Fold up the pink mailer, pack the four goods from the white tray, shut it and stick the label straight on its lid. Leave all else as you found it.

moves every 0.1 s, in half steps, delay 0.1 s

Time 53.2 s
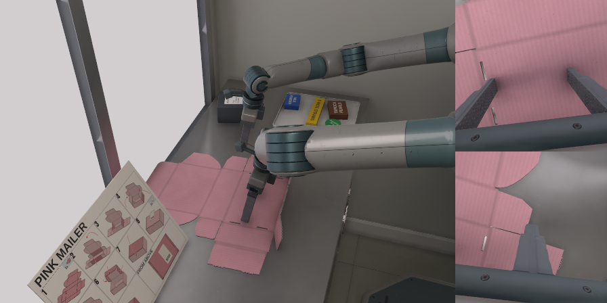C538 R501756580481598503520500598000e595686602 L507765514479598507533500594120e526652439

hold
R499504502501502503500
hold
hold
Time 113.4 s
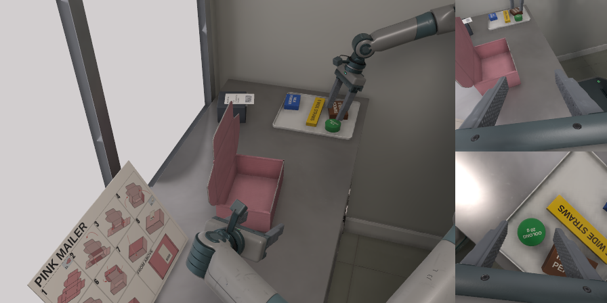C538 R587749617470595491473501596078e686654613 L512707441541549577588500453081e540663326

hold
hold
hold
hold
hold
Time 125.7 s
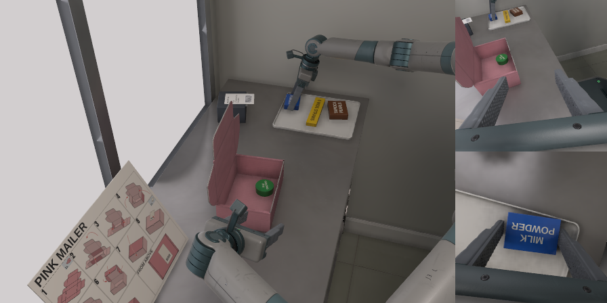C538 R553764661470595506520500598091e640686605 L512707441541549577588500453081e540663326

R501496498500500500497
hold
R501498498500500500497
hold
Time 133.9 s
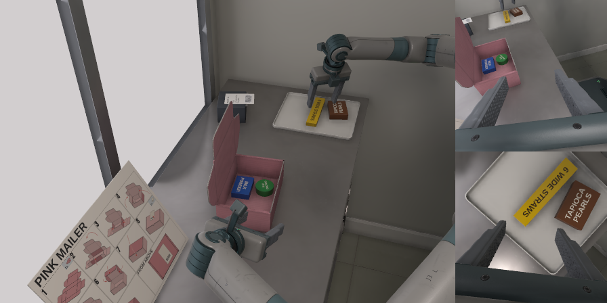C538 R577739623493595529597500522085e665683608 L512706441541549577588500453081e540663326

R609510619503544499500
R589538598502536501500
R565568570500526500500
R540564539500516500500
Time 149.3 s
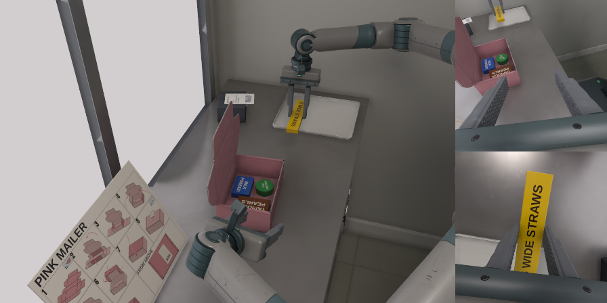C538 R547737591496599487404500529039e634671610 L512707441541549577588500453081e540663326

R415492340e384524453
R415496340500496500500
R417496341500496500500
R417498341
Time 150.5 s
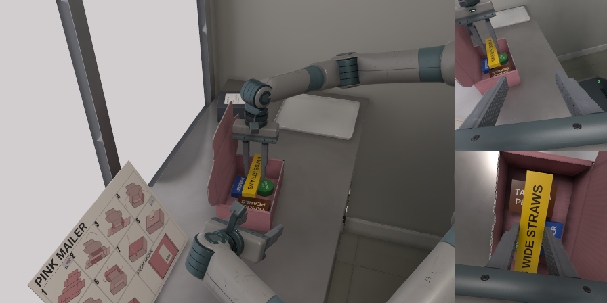C538 R509742522497599486403501524039e585682575 L512707441541549577588500453081e540663325

hold
hold
hold
R502524501e496502495
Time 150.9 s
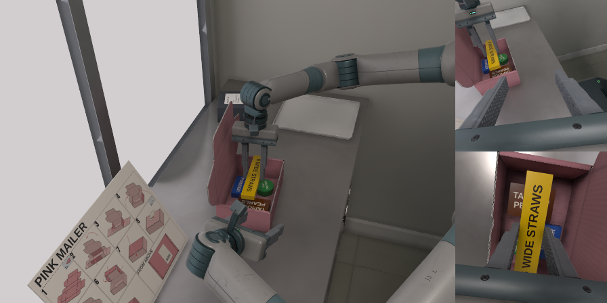C538 R509742522497599486403500524039e585682575 L512707441541549577588500453081e540663325

R502550501e501518491
R503574502
R503578502
R502564501
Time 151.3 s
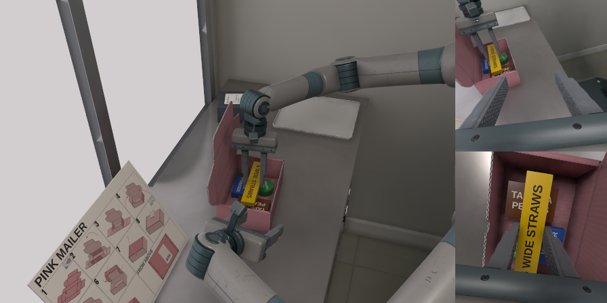C538 R509752522497599486403500524039e585686574 L512707441541549577588500453081e540663325

R502546501
R503524499
R503510502
R503504502
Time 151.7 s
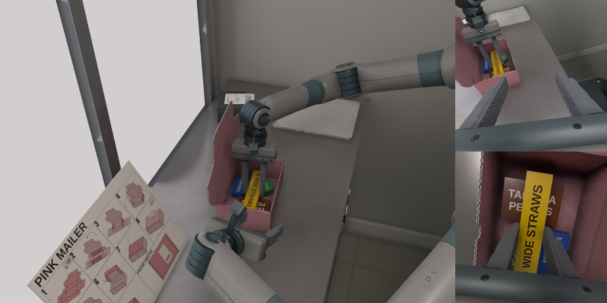C538 R509758521497599486403500524039e586688573 L512707441541549577588500453081e540663325

R503502502502500501511
hold
hold
hold
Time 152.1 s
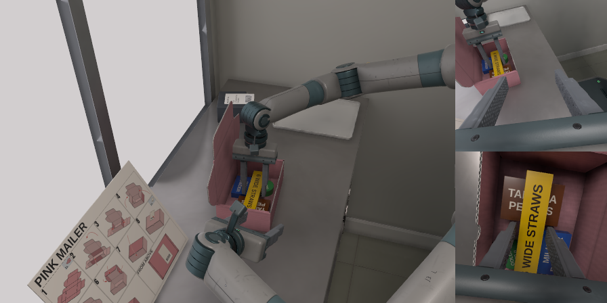C538 R509758522497599487403500524050e586689573 L512707441541549577588500453081e540663325

hold
hold
R502450501 L498502552483496506460
R503402502498500499500 L494504603466492510500
R513366517495500501500 L488504644453490517500e404466618
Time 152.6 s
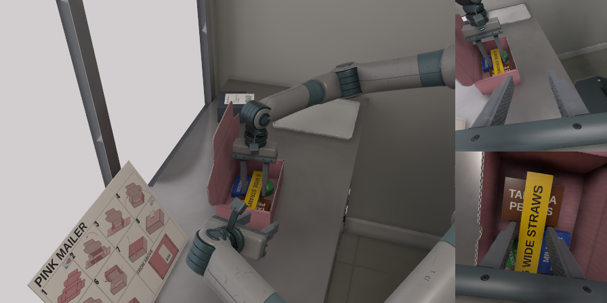C538 R509752521496599487403500524050e586686574 L512707447539555574589498454041e537662330

R529366538489500503489 L480502653448488518500e395452645
R548378569479500504500 L464500641446486522500e400434657
R562388596471500506500 L445498626446484522500
R557398617465500508500 L415494603444482525500
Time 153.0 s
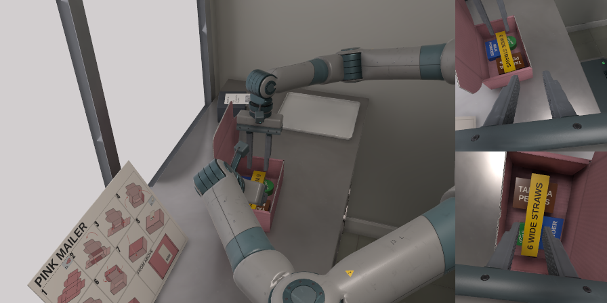C538 R515732530494597478403500524039e593678586 L506708470528578556592495461041e520653354

R545406626463500508500 L388490585444482525500
R520418629464500507500e559484550 L365486569443480527500e453416697
R498430631465500508500e548470542 L359484555444482525500e471422696
R467446629468500507500 L395486534458486520500
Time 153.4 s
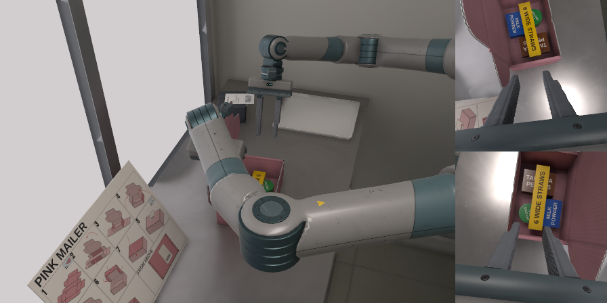C538 R520719549491592461403500524039e606676596 L489707482514593533595496471041e513644376

R441460625472500509500 L441490514
R428476604475500507500 L479496500492496507500
R428486581483500506500 L495498493
R430494565486500504500
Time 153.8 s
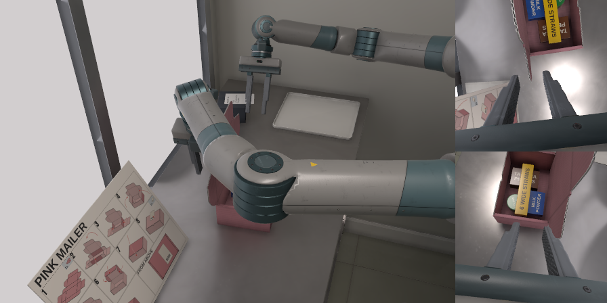C538 R510713570487582445403501524039e602670596 L479706486506598520597499475041e511637394

R441498554491500504500
R462500533
R485502514499502502500
R497500501
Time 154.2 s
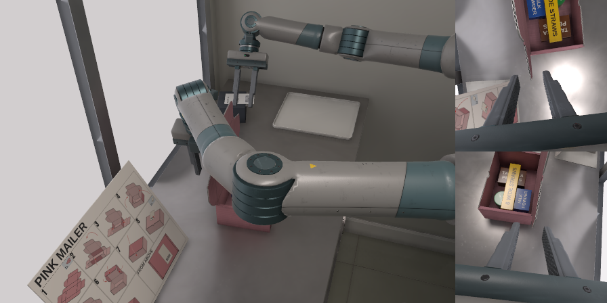C538 R502713578486579441403500524039e593666590 L478706486506598520597500475041e511636394

hold
R502498497
hold
hold
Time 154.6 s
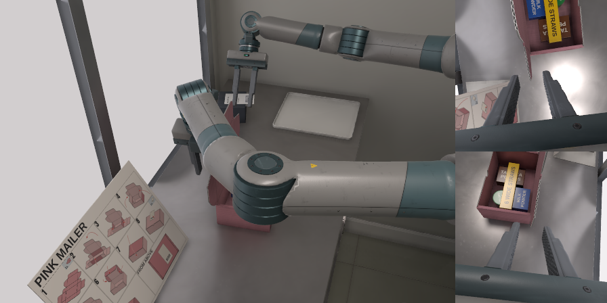C538 R502713578485579441403500524039e593666590 L479706486505598520597500475041e511636394

R502498497
R501498494
L502498497
hold
R503498495
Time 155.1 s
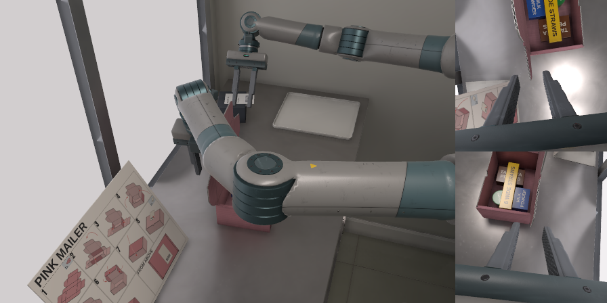C538 R502713578485579441403500524039e593666590 L479706486506598520597500475041e511637394

hold
hold
R500516484 L502522504
R495534469500500500490 L505544507500498500490
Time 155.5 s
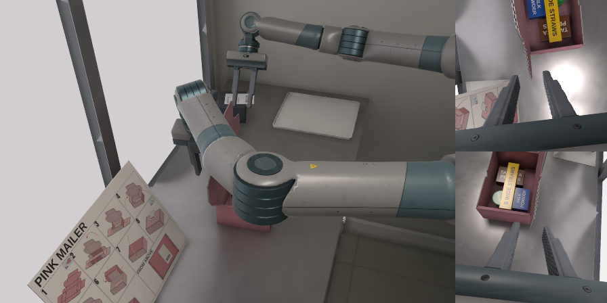C538 R502713577485579441403500524039e593666590 L478706485506598520597500475041e511637394

R493550457 L505564512
R491552456500500500482 L505566512500500500487
R493546461 L506558510
R497534470500500500490 L505544507500500500490
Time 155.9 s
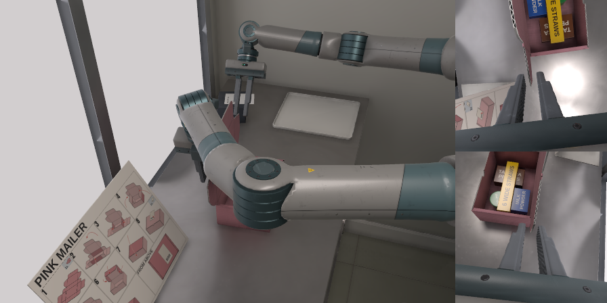C538 R500720572486580441403500524020e593671588 L479715487506598520597499476020e511642396

R500520479 L504526505
R503508488500500500490 L503512502500500500491
L503502499
R503500495500502500500 L504502498500498500500
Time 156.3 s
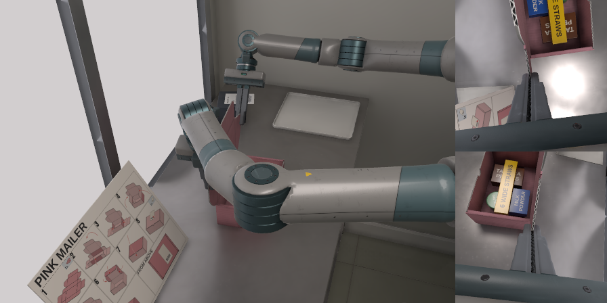C538 R499725569485579441403500524002e592674587 L479720488506598520597499476002e511645397

R507500495500510500500 L508502498500488500500
R514500492500524500500e541518529 L513502498500476500500e500492496
R523500488500542500500 L523502497500458500500
R531500483500558500500 L529502498500442500500
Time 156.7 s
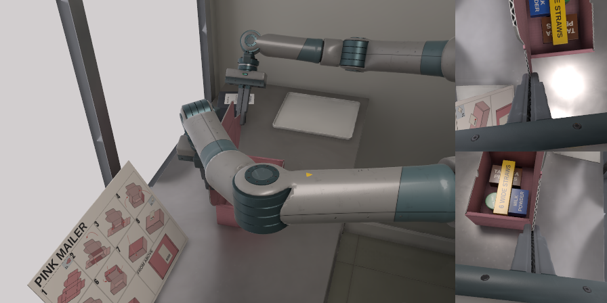C538 R500725569482580442404500529002e596675589 L480720488504598520598500481002e511645396

R536502477501570503500 L537502501501430503500
R540504470500576504500 L540502503502422504500
R542506464500580507500 L544504505503418506500
R541508457498582511500e602558515 L547506511507414508500e500512504
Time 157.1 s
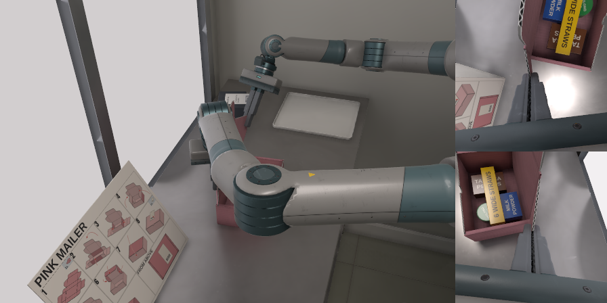C538 R505725566461579453421498561002e616681599 L484720488495598521599502516002e511642392

R539510453497584512500e583594484 L546508513508412509500e500534516
R536512449495586516500e560624452 L546510517510410510500e500542528
R530514448493586517500e536630431 L545510522514410513500
R524516447491586520500 L544512523516412512500
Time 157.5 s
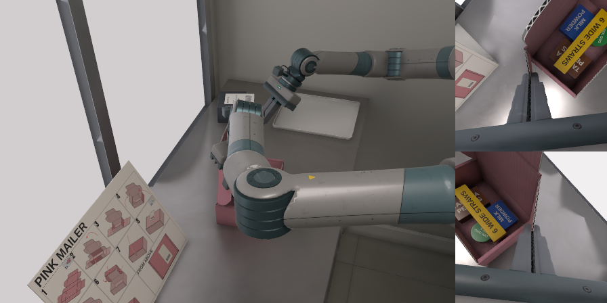C538 R512726559435574482466493594002e635699597 L492721490476595518575507566002e511646395

R520518447490584522500 L541514524520414514500
R516520449489578526500 L539516525522422518500
R513522454489568531500 L538518522524432523500
R516526465492552537500 L538524515524448530500
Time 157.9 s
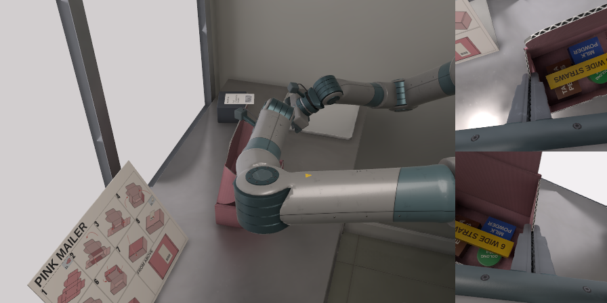C538 R515728552424565509508496600002e635715584 L498723494461591513540504592002e511650402

R520534474497532545500 L538532506522468538500
R523540484506516550500 L538540499520484546500e513560538
R527544490510506554500 L538546494516494551500e516566540
R526544492513502554500 L534546494515498553500e520570542
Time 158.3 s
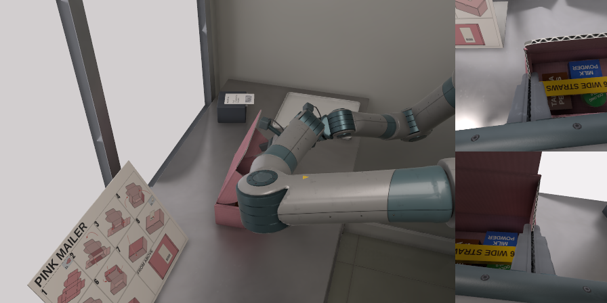C538 R517733548415545527532504595002e645731568 L503728495440579513518497598002e513659409

R520542493515500550500 L527544493513500549500e524572542
R514534492512500539500 L522536494512500539500e522562534
R509524492508498526500 L515526495507500527500
R507514492505500515500 L509514496505500515500
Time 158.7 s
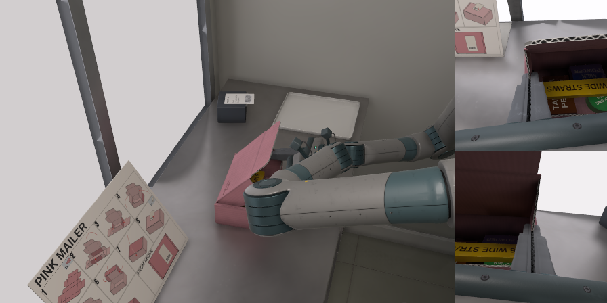C538 R520740547406517529531506595002e663739555 L508735495421558518519495598002e516670416

hold
hold
hold
hold
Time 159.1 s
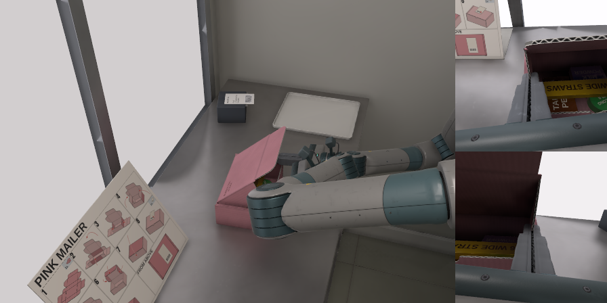C538 R521742547405510530531506595002e666742549 L509737494417553519519494598002e517673417

R501498498504496498500 L503498499500500500522
R503498499505494499500
R503498502506492497500
R503500502508494498500 L505496496
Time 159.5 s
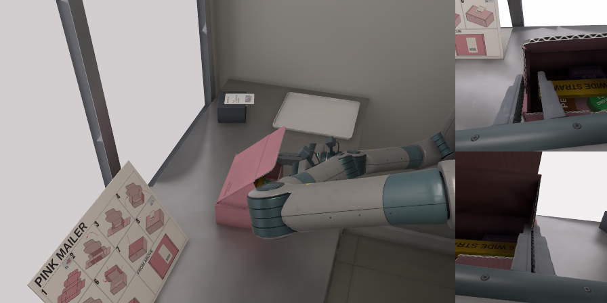C538 R521742547405511528529504596002e666741551 L509737494417553519519494598024e517673417

R503500502508494498500 L526482492
R503500502505494499500 L550466485500500500526e502496513
R502500501505494499500 L567450481497506498500e495482509
L563440479492516493500e486462492
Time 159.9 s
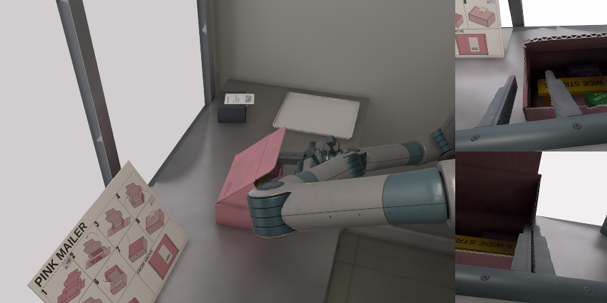C538 R521742548404510525525500597002e667739554 L514734493417553520519494598050e517673418

L545430475487534483500e472422449
L526422471480552475500e463380404
L515414470474564469500
L515410467473570466500
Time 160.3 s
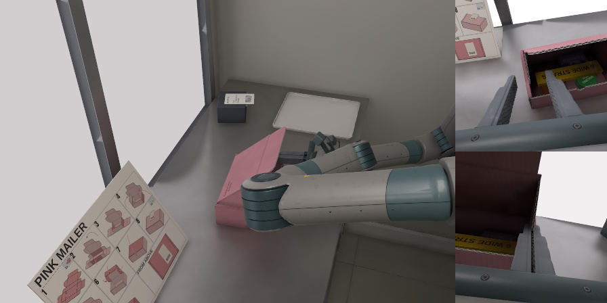C538 R521742548403510524524499597002e667739556 L521723490428562530538499593050e514663413

L516410465472572465500
L513412473472572465540e509338353
Re493496508 L498434511464572470500e516350424
L479458555459574476500e517358510
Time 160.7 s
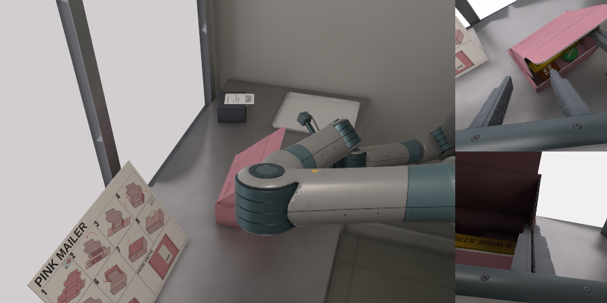C538 R521742547404510524524499597002e667738556 L522709485459582541575503567090e512631385

L465480588455572481500e516384581
L457486602455570486500e513418614
L455490601456568488500
L455490597456570488500
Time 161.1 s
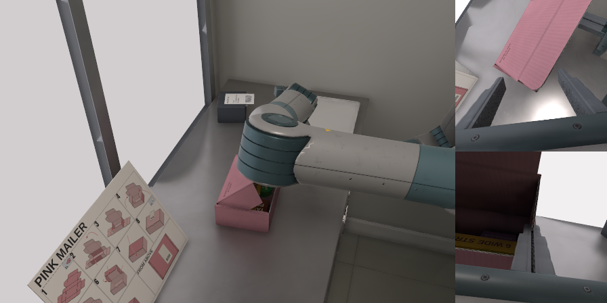C538 R521742547403510524524499597002e667738557 L515707500482594530595508531090e514616400

L457492593456570488500
L457492590458568489500
L459494587459566490500
L475502567466554492500
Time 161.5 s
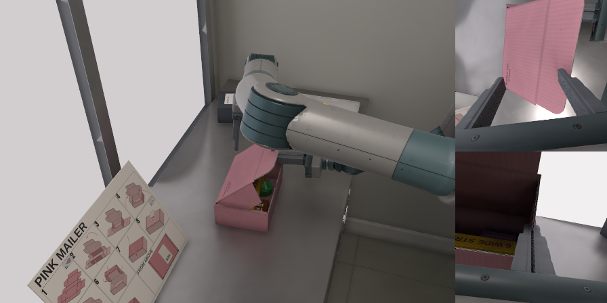C538 R521742548404510524524499597002e667738556 L508706515497600509599504491090e517619426

R504498498498500499500 L508522535478536494500
L532540505
R502498497 L542544487e500512504
L544542484501500503500e497510498
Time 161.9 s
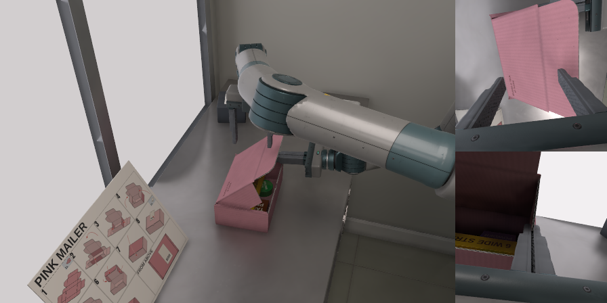C538 R521742548404510524524499597002e667738556 L510710519501600500597499475090e520624437

L540544486e497514498
L536552491e496526500
L527558493e496532502
L517560494
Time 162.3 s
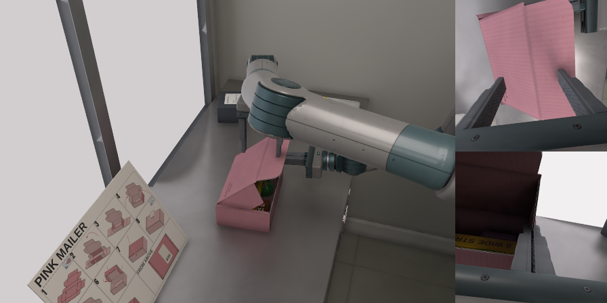C538 R521743547403510524524500597002e668739556 L515717518500600500597500475089e520625436

L507558495
L500552496501500503495
L495544497502500508500
L489534498505500519492
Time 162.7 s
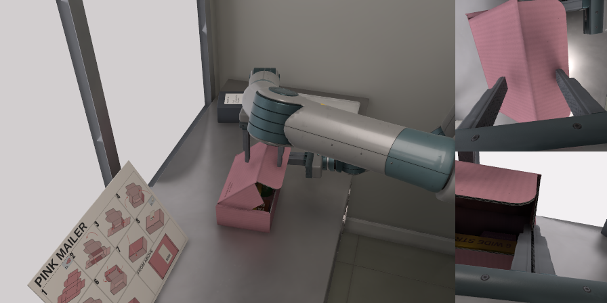C538 R521743547403510524524500597002e668739556 L516725518499600500597501475084e519630437

L487528499509500533500
L483520502510500543489e510472515
L481514501511500548500e514464520
L480508502513500549489e517464526
